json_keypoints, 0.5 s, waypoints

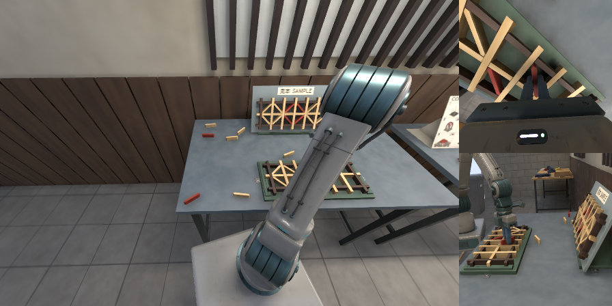R 313 -393 51, 0 0 -100, 50 -87 0, 9. Base. Camera 0 127 622, 66 -19 -73, -28 -96 0
{"arm": {"points": [313.5, -392.9, 170.8, 305.9, -380.6, 50.8, 320.3, -405.6, 50.8]}, "base": [0.0, 0.0, 0.000]}

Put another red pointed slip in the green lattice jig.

{"arm": {"points": [313.2, -393.3, 156.5, 307.9, -384.6, 36.5, 317.9, -402.0, 36.5]}}
